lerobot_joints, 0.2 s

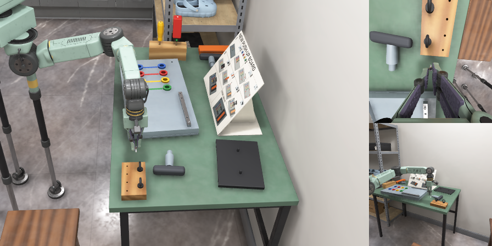R joints -35 102 88 88 78 92 3, 779 -91 99, 1 0 -100, -83 -56 0, 8. Torso joints 607. Base. Camera 1365 -1124 1197, -28 71 -64, 91 41 6
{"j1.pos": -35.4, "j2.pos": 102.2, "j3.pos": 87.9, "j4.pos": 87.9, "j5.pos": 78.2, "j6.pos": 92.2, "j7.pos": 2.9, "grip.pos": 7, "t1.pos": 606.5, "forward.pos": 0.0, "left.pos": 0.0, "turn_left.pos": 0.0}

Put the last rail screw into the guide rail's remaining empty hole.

{"j1.pos": -42.8, "j2.pos": 102.1, "j3.pos": 87.1, "j4.pos": 90.9, "j5.pos": 77.7, "j6.pos": 92.7, "j7.pos": 7.2, "grip.pos": 5, "t1.pos": 606.5, "forward.pos": 0.2, "left.pos": 0.0, "turn_left.pos": 0.0}
